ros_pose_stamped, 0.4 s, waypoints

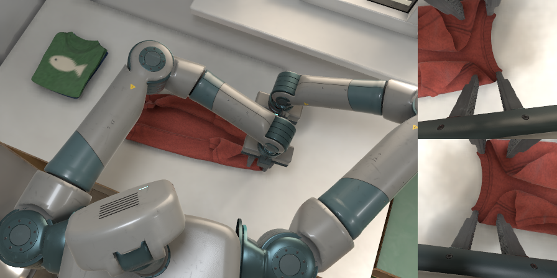R 499 -249 23, 2 6 -100, 22 97 7, 39. L 372 -224 23, 1 7 -100, -21 -97 -7, 38. Base. Camera 12 -102 1163, 35 2 -94, 8 -100 0
right_pose: {position: {x: 0.4990, y: -0.2487, z: 0.0225}, orientation: {x: 0.110, y: 0.993, z: 0.032, w: 0.005}}
right_gripper: {position: 0.0388}
left_pose: {position: {x: 0.3721, y: -0.2237, z: 0.0231}, orientation: {x: -0.994, y: 0.107, z: -0.003, w: 0.035}}
left_gripper: {position: 0.0376}
base: {forward: 0.0000, left: 0.0000, turn_left: 0.000}

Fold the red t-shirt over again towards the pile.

right_pose: {position: {x: 0.4986, y: -0.2477, z: 0.0174}, orientation: {x: 0.110, y: 0.993, z: 0.033, w: 0.005}}
right_gripper: {position: 0.0358}
left_pose: {position: {x: 0.3723, y: -0.2236, z: 0.0182}, orientation: {x: -0.994, y: 0.107, z: -0.003, w: 0.035}}
